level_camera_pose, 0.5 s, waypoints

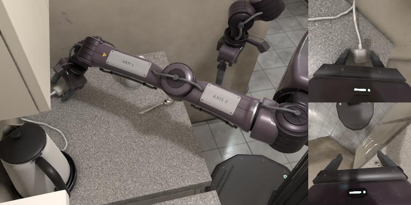R 236 708 704, 0 100 0, -53 0 -85, 110. L -345 832 729, -60 79 -8, -57 -35 74, 66. Camera 865, 0 78 63, 100 0 0
R559677426500600500447500415110 L414708432440579492443465574066

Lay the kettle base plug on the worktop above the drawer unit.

L416702432439579492443464574066
